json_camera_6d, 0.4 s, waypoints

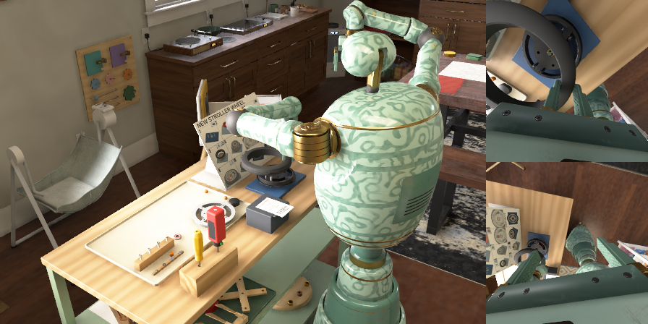R 423 -365 1919, 3 88 47, 98 8 -20, 110. L 179 -18 1933, 3 88 47, 99 3 -11, 25. Base. Camera 1050, -3 -88 -47
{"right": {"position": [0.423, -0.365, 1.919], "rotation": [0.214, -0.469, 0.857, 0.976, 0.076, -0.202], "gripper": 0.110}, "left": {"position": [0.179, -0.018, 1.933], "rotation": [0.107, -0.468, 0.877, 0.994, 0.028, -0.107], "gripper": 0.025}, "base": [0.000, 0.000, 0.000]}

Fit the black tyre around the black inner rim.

{"right": {"position": [0.423, -0.365, 1.919], "rotation": [0.214, -0.468, 0.857, 0.976, 0.076, -0.202], "gripper": 0.110}, "left": {"position": [0.221, -0.010, 1.975], "rotation": [0.157, -0.476, 0.866, 0.987, 0.056, -0.149], "gripper": 0.000}, "base": [0.000, 0.000, 0.000]}
